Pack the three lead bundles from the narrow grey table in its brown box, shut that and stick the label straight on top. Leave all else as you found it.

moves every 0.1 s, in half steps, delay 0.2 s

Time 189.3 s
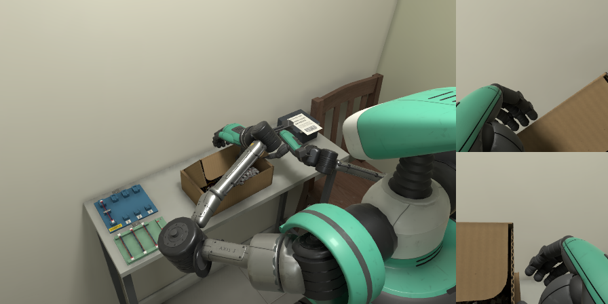C540 R531700489425562523485450586034t515523624i521571626m504572625r487572622l472574609e654704449 L504683470482596523556529423048t515485624i521423625m504423625r487422622l473421609e478671373

L514540480532500521500t500497500
L513542482533500524500t500497500
R499506497 L512538483523500517500i500501500
R500500500 L510524487500500500500e501506494
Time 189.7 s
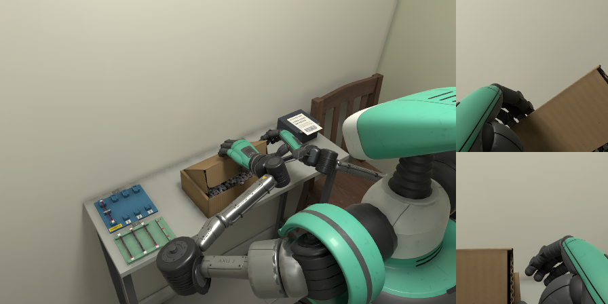C540 R531700489425562523485450586034t515523624i521571626m504572625r487572622l472574609e654704449 L507692465466582546548557434047t515484624i521422625m504422625r487422622l473421609e478677364

R509492504t496485501 L508512488479498484500t500501500i500499500m500499500r500497500l500497500
R528488515503500499500t497487501 L507506490469500477500
R553490529512504497500t500503500i500495500m500496500r500495500l500495500e553474505 L508508488469500477500t500502500i499498500m500497500r500495500l500495500
R577504544528508495500t503511499m500495500e573470490 L508512488472500480500t500502500r500497500
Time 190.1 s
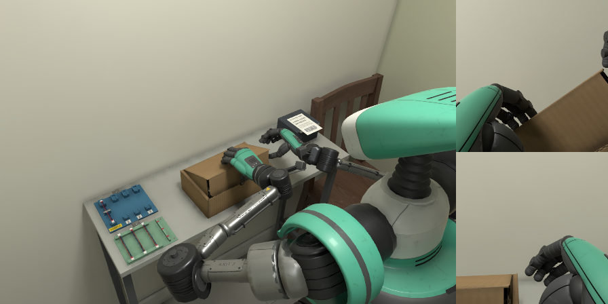C540 R533699490426563523485451586042t513515625i521571626m504572625r487572622l472574609e654703449 L509696463468584544550555433051t515486624i521419625m504419626r487420622l473419609e478680362

R595516552543510493500t503506499e583472472 L510518487474500484500t500505500i499497500m500497499r500496500l500496500
R604524552549512489500t502505499e584476457 L509524489480500486500t500505500i500498500l500497500
R609522550551514490500t501506500m500499500e575478451 L507528490483500488500t500505500i500497500m500498499r500496500l500497500
R610520548553514491500t501506500e566478447 L506528492490500493500
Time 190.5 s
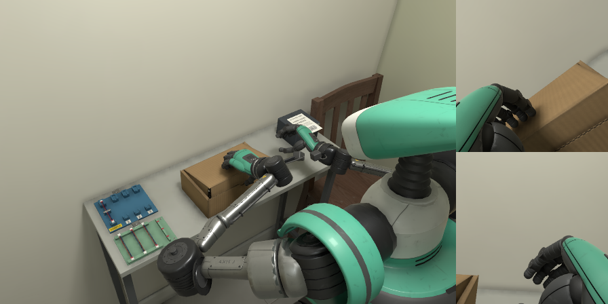C540 R546699498429560537487437577032t514520625i521567626m504567625r487567622l472569609e668698447 L511699460479593529555536425058t515488624i520416625m504414625r487417622l473415609e478679365

R611520546553514491500t500505500e557476453 L503524493495500496500m500501500
R611518546553514491500t500504499i500498499m500499500e547472469 L502518496
R601518544551512490500t500502500i500500499m499500500e534470487 L501512498498500499500i501500500m500503501
R581514539545510492500i500501500m499500500 L500506500i501501500m500504501l500499500
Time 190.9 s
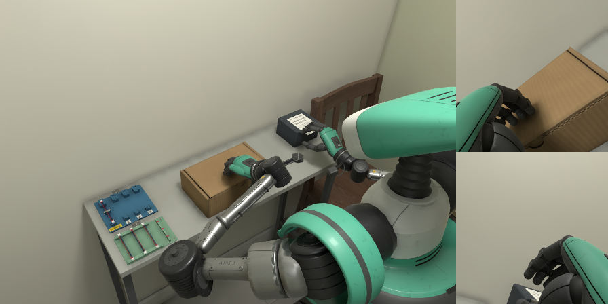C540 R572704511438544565488413547025t515526624i521566626m504566625r487567622l472569609e682693438 L512704458484596522557527422066t515493624i520413625m504411625r487413622l473411609e479680364

R556510528533508495500m500501500 Lm500505501
R528506515516506499500i500500501m501500500 Li500501500
Lm500505500
Lm500505500
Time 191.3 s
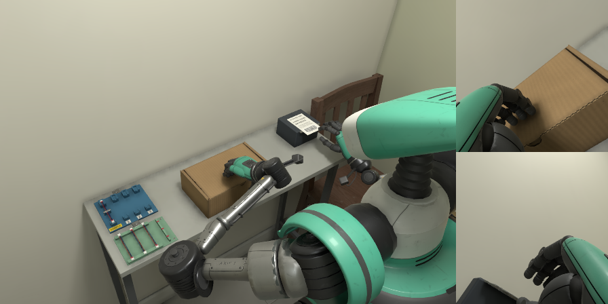C540 R587706518445527579485404522024t515527624i521567625m504567625r487567622l472569609e687688437 L512705458484596521557526422065t515493624i521413625m504411625r487413622l473411609e479680364

R500500500500500500500 Lm500506500
hold
Lm500506500
R496500505 L500496500t500497500i500503500r500503500l499502500
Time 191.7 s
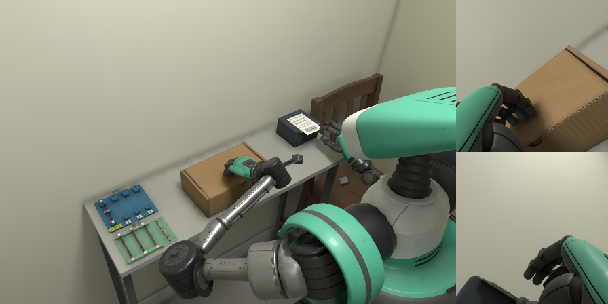C540 R588706518445526579485403522024t515527625i521566626m504566625r487567622l472569609e687688437 L512705458484596521557527422065t515493624i521414625m504412625r487413622l473412609e479680364

R487504518 L498476499i500502500m500502500l499503500
R480508530t500501500i500499500m500499500r500499500l500499500 L492456503498504499500t500491500i500505500m500502500r500506500l499505499
R481508533 L475450511495514497500t501485499i500508500m500502500r500506500l499503499
R482506529 L458458514491524496500t500501500i500501500m500501500r500501500l500499499
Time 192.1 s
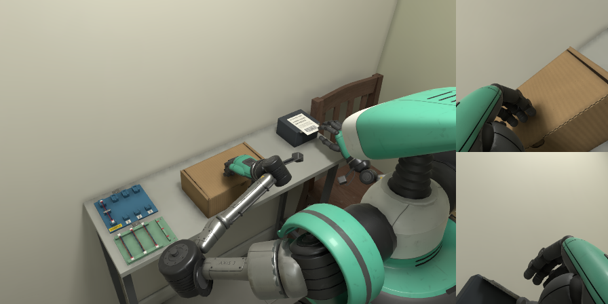C540 R586706520445526579485403522024t515527625i521566626m504566625r487567622l472569609e686689437 L512704458484597521557526422060t515491624i521416625m504416626r487415622l473416611e479680364

R484502526 L449468514490530493500t500499500i500504500m500506500r500504500l500497499
R485500519t500504500i500494500m500496500r500495500l500496500 L449474514490530493500t499498500i500505500m500511500r500505500l500503499e478462470
Rt500505500m500495500r500494500l500495500 L453478516490528493500t500496500i500505500l500509500
R498500504t500505500i500493499r500494500l500495500 L461480513493522497500t500496500i500505500m500506500r500505500l500505500
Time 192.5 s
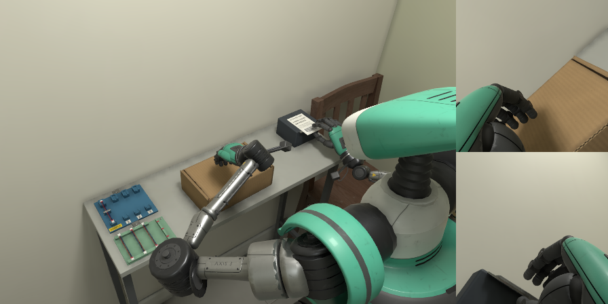C540 R582708527445526579485403522022t515528624i521565626m504565625r487566622l472568609e680693440 L504695460491598517543519412050t515485624i521421625m504419626r487420622l473416609e475674361

Rt500505500i500493499m500495500r500494500l500495500 L479488508496512498500t500498500i500502500m500501500l500504500
Rt500505500i500494500m500495500r500494500l500495500 Lt501491498i500506499m500502499
Rt500505500m500495500r500494500l500495500 Lt500498500i500501500m500501500r500501500l500502500
Rt500505500i500495500m500495500r500494500l500495500 Lt500496500i500503500m500502500
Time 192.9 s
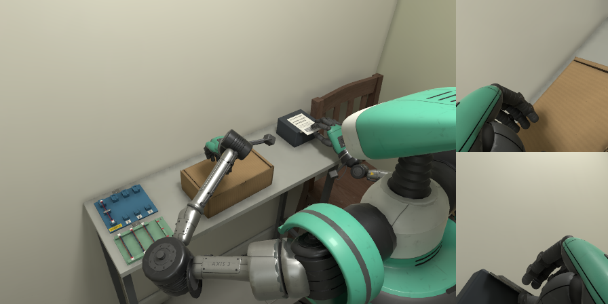C540 R581708527445526579485403522008t515534625i521556625m504559625r487558622l472561609e679694441 L498691462495599513532514406038t515480624i521427625m504427626r487426622l473424609e473669358

Rt500505500m500495500l500495500 Lt499503501i500499500m500499500
Rt499505500m500495500l500496500 Li500499500
Rt500506497i500496498m500500499r500496499l500494500 L501500498m500499500
Rt501512495i500493497m500500498 Lt500501500
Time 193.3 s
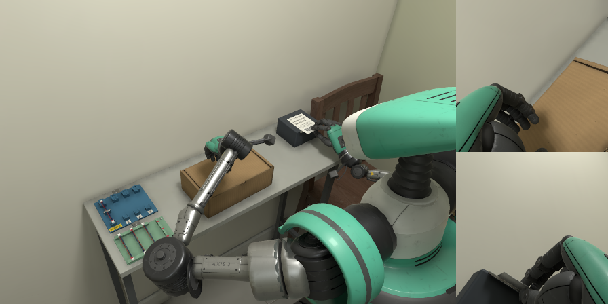C540 R581708527445526579485403522000t515539625i521552626m504553625r487552622l472555609e679694441 L498691462495599513532514406033t515477624i521429625m504428625r487427622l473425609e473669358

Rt502517492i499491496m500498497r501496498
hold
Ri499491496m500498499
R501498498t502515494i499490496m500497499r501498499 Lt500498500i500501500m500502500r500502500l500501500
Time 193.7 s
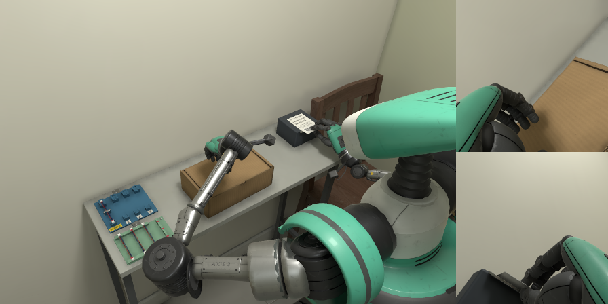C540 R581708528445526579485403522000t515541624i521552625m504552624r487550622l472550609e679694441 L498692462495599513532514406036t515478624i521428625m504427625r487427622l473425609e473669358

R502490496 L498498499500504500500t500495500i500504500m500505500r500506500l500505500
R503476493 L496498500500506500500m500505500
R506454492 L494498499500508500500t500495500i500504500m500505500r500506500l500505500
R504434491 L494498499500510500500t500496500i500504500m500505500r500506500l500505500
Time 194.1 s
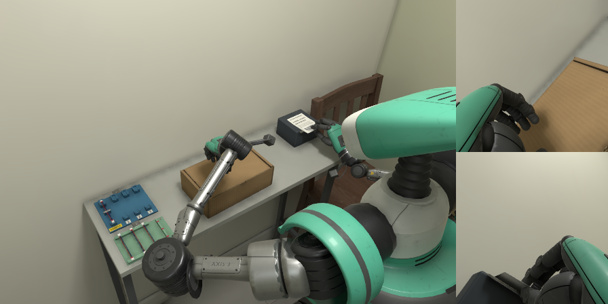C540 R581706527445526579485403522000t515541624i521551625m504553624r488549621l472550609e679693441 L498691462495599513531514406030t515475624i521430625m504431625r487430622l473428609e473669358

R497424488 L490500502498512499500t500496500i500504500m500505500r500506500l500505500
R487426481 L488500503498514499500t500496500i500504500m500505500r500506500l500505500
R466442464 L486500502498516499500t500496500i500505500m500505500r500506500l500505500
R441466446 L485500500500516500500t500496500i500505500m500505500r500506500l500505500
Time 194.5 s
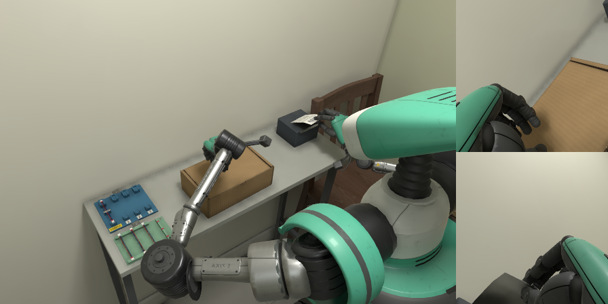C540 R582695526445526579485404522000t515541624i520551625m504553624r488548621l472550609e683689440 L497691462496599513525513404021t515471624i521434625m504436625r487437622l473433609e472668357

R424484436 L484500501500518500500t500496500i500505500m500505500r500506500l500505500
R418494434 L484498501498520499500t500496500i500505500m500505500r500506500l500505500
R418498434502498501500 L481498502498520499500t500495500i500505500m500505500r500505500l500505500
R418498434e442548491 L482498501498520499500t500495500i500505500m500505500l500505500
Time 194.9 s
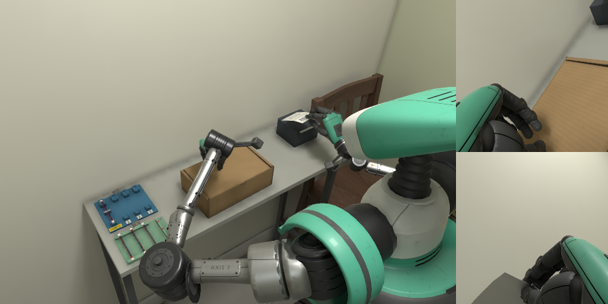C540 R569687514445526579485403522000t515541624i520551625m504553624r488548621l472550609e679695438 L493691463498599512512513401009t515466624i521441625m504443625r487445622l473440609e472668355

R418498434500498500500 L484500501498520499500t500495500i500505500m500505500l500505500
R416500433 L484498501500520500500t500495500i500505500m500503500l500503500
R418500434 L484498501500520500500t500497499i500502499m500501499
R418500434500496500500 L484498501497520501500t500492497i499505498m500502499
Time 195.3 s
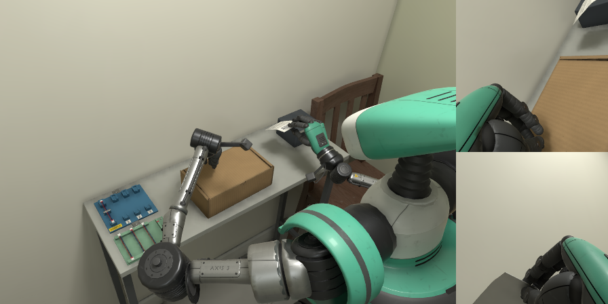C540 R552686501445526579485403521000t515541624i520551625m504553624r488548621l472550609e667706436 L490691463500599511497511401000t515460625i521447626m504449626r487449622l473446609e471667354

R418498434 L483500503497518501500t501486495i499508497m500504498
R418500434 L485500504498518499500t501491497i499506498m500503499
R418498434e423520480 L486500502498518499500t501497499i500503499m500501500
R416498433t502514495m500496498 L487498500500516500500
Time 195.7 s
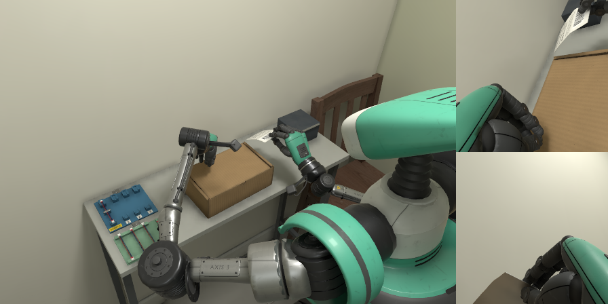C540 R535686487444525578485403521000t515541624i520551625m504553624r488548621l472550609e651714431 L486691464501600510484510402000t515457624i521448626m504450625r487449622l473447609e471666355

R418498434498498499500 L489498499500514500500
R418500434e427504497 L491500500500512500500t500497499
R426498440500498500500e433496507 L493500501498510499500
R437500449e443496500 L495500502498508499500i500502499
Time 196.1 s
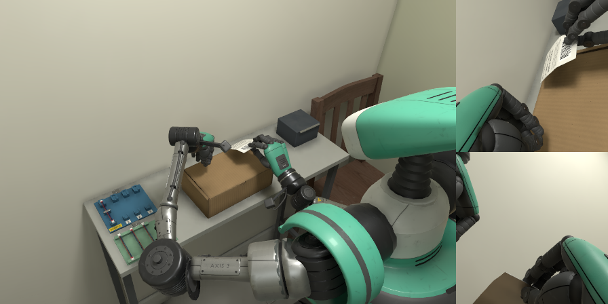C540 R518686473443526578485403521000t515541624i520551625m504553624r488548621l472550609e635718426 L484691464502600509473509404000t515458624i521448625m504450625r487449622l473447609e472666356

R460500466500498500500 L497498501
R483500485
Lt501496499i499503499
hold
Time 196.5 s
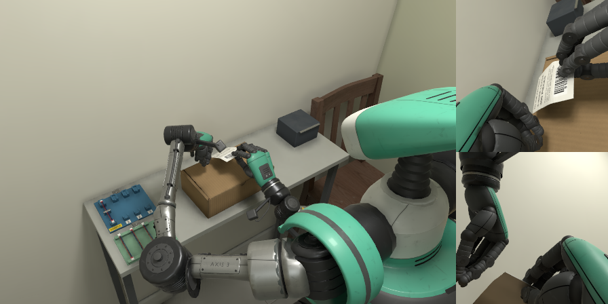C540 R507686464443526578485403521000t515541624i520551625m504553624r488548621l472550609e623717426 L483691464503600508469509405000t515458624i521448625m504450625r487449622l473447609e472666357

R502500501
hold
R500506500499500502500m501495497 L502500505
R500522500496502505500 L513504519
R500534500494502508500 L523508532
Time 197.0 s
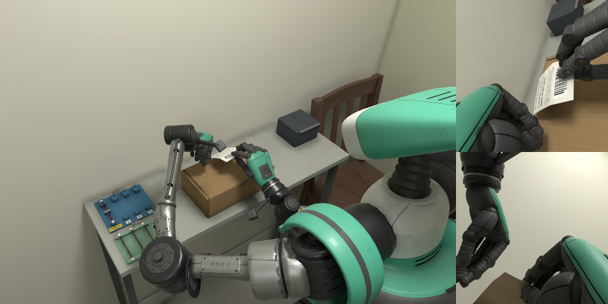C540 R507686464442526578485403521000t515541624i520551625m504553624r488548621l472550609e623717426 L483691464503600508469509405000t515458624i521447625m504450625r487449622l473447609e472666357

R500532500495502506500 L528510539
R500528500494500499500 L528512539t500497499i500503499
R501526498488500492500 L527516537501502503500
R502528496483500488500 L530520531e509502528
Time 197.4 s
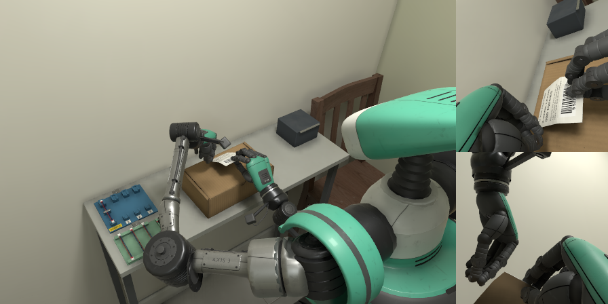C540 R507691464442526577489404524000t515541624i520551625m504552624r488548621l472550609e623717425 L486692469503600508469509405000t515458624i521447625m504450625r487449622l473447609e473667363

R503528493482500487500 L530526525
R506522492487500490500 L528526520
R504512495494500495500 L518526513t501496499
L510522507
